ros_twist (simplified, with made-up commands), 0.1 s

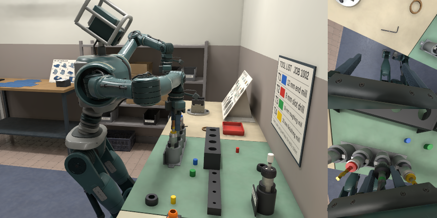R 364 -184 132, 0 0 -100, 24 -97 0, 41. L 341 239 231, 0 0 -100, 0 -100 0, 110. Base. Camera 286 -1251 512, 2 96 -27, 100 -3 0

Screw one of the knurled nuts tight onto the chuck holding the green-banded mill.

right_twist: {linear: {x: 0.004, y: 0.009, z: -0.001}, angular: {x: -0.05, y: 0.03, z: -1.96}}
right_gripper: {position: 0.032}
left_twist: {linear: {x: 0.000, y: 0.000, z: 0.000}, angular: {x: 0.00, y: 0.00, z: 0.00}}
left_gripper: {position: 0.110}
cmd_vel: {linear: {x: 0.000, y: 0.000}, angular: {z: 0.00}}
